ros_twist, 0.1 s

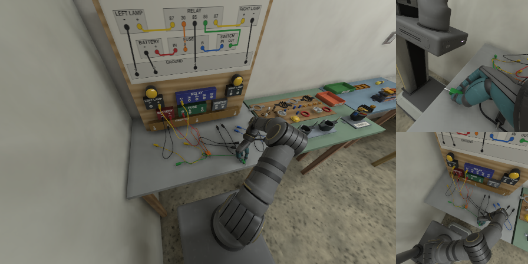R 320 -197 12, -47 -4 -88, -10 100 1, 4, tips 15 26 104, 14 46 105, 5 37 55. Base. Head -15 48. Camera 15 138 669, 65 -17 -74, -26 -97 0

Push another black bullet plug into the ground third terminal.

twist: {linear: {x: -0.002, y: 0.002, z: 0.003}, angular: {x: 0.00, y: 0.00, z: 0.00}}
gripper: {position: 0.000}
thumb: {thumb_x: 0.000, thumb_y: 0.000, thumb_z: 0.000}
index: {index_x: 0.000, index_y: 0.000, index_z: 0.000}
middle: {middle_x: 0.000, middle_y: 0.000, middle_z: 0.000}
cmd_vel: {linear: {x: 0.000, y: 0.000}, angular: {z: 0.00}}
head: {pan: 0.00, tilt: 0.00}
